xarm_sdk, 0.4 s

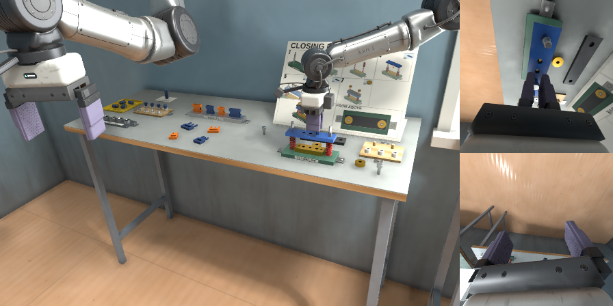R 547 -257 1118, 0 0 -100, 0 -100 0, 94. L 52 140 901, 0 1 -100, -94 35 0, 12. Base. Camera 968 80 1304, -87 -18 -47, -16 98 -8
right.set_servo_cartesian([546.6, -256.7, 1118.4, 180.0, 0.0, 0.0])
right.set_gripper_position(850)
left.set_servo_cartesian([51.9, 139.6, 901.5, 179.9, 0.3, -110.2])
left.set_gripper_position(108)
base.move(0.0, 0.0, 0.0)

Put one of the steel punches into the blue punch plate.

right.set_servo_cartesian([546.6, -256.8, 1118.4, 180.0, 0.0, 0.0])
left.set_servo_cartesian([52.0, 139.2, 889.0, 179.9, 0.3, -110.2])
left.set_gripper_position(0)
base.move(0.1, 0.0, 0.0)
